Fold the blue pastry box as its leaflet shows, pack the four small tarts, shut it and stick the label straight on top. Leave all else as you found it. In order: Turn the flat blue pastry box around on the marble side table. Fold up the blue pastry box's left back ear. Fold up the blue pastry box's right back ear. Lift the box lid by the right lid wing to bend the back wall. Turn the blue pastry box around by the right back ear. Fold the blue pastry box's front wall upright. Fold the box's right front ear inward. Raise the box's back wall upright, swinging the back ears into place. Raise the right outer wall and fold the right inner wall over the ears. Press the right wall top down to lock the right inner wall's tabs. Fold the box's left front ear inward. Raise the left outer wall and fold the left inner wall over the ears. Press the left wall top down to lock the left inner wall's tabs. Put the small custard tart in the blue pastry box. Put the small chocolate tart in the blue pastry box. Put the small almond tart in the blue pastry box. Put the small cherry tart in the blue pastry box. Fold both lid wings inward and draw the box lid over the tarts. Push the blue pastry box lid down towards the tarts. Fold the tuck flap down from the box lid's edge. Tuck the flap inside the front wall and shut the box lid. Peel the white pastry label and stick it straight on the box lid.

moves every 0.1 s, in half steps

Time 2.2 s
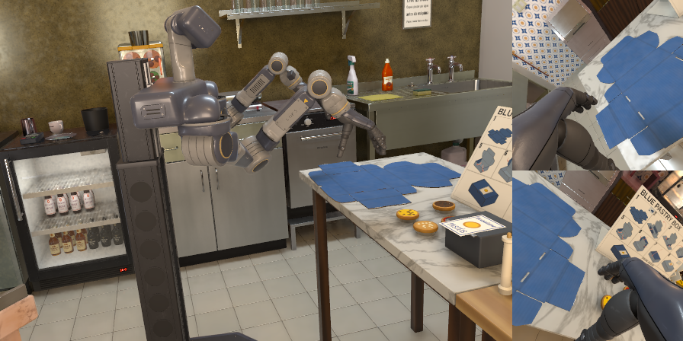C516 R569583574500600500600500508096t515488623i521606624m504606625r487607622l472604602e490583589 L548573671500600500400500492096t515512623i521394624m504394625r487393622l472396602e468569700

R499498498 L498498497
R499494498 L498494497
R498482497e500482500 L499480498e500482500
R496466498e500466500 L497464499e500466500
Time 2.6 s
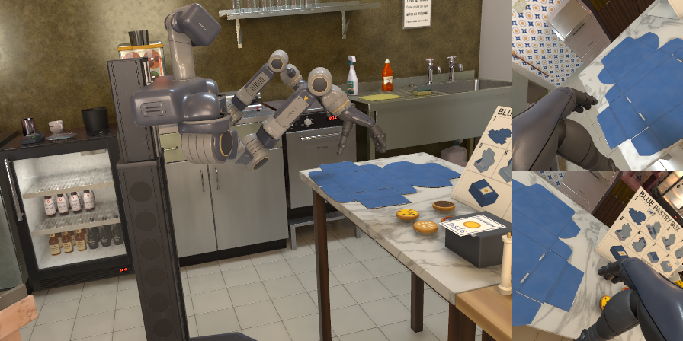C516 R569580574500600500600500508096t515488623i521606624m504606625r487607622l472604602e490581589 L548570672500600500400500492096t515512623i521394624m504394625r487393622l472396602e468567700

R496452498e503456501 L496452498e503458501
R496452498e504458500 L496454498e504460500
R499458498e502460499 L499456498e502460499
R499460498e500460500 L499458498e502460499
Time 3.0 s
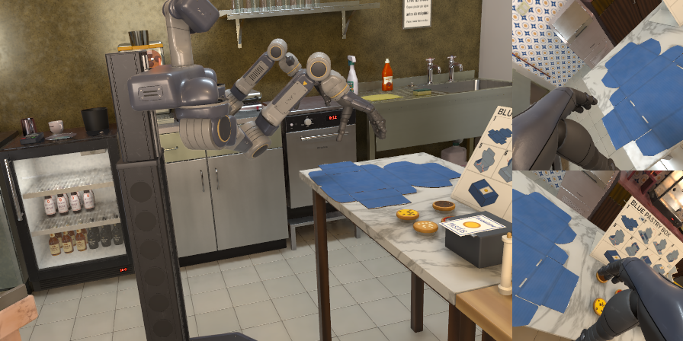C516 R569570574500600500600500508096t515488623i521606624m504606625r487607622l472604602e491571589 L548560672500600500400500492096t515512623i521394624m504394625r487393622l472396602e469557700

R499460498e500460500 L498458497e502460499
R498460497e500460500 L498460497e500462500
R498468497e497466499 L498468497e497468499
Re496482498 L499484498e497482499
